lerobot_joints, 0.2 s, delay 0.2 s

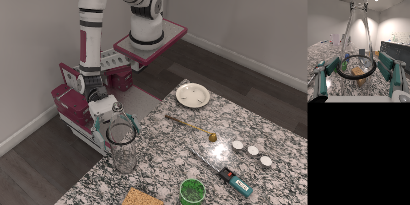R joints 79 46 8 107 123 68 17, 624 -577 1095, 92 -38 -1, -38 -92 4, 102. Torso joints 441. Camera 986 -895 1752, -41 54 -74, 79 61 0
{"j1.pos": 79.2, "j2.pos": 45.6, "j3.pos": 8.0, "j4.pos": 106.6, "j5.pos": 123.5, "j6.pos": 68.4, "j7.pos": 17.1, "grip.pos": 85, "t1.pos": 440.5}

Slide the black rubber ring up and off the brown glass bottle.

{"j1.pos": 81.3, "j2.pos": 45.0, "j3.pos": 10.4, "j4.pos": 106.0, "j5.pos": 121.8, "j6.pos": 66.7, "j7.pos": 32.0, "grip.pos": 85, "t1.pos": 440.5}
